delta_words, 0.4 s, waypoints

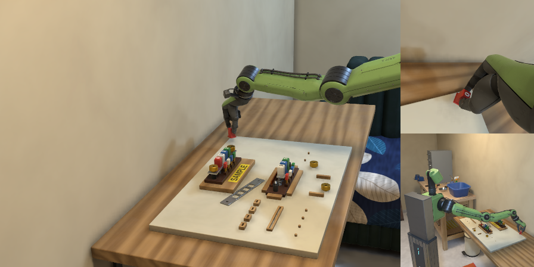R 81 602 1690, 1 100 0, -42 1 91, 5, tips 15 33 124, 15 62 126, 7 43 69, -10 41 61. Base. Camera 1491, -2 34 94, 100 5 0

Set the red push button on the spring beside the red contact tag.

R up 102 tipaway 0 close 5t500506499i501494498m500500500r500500500 B500500500
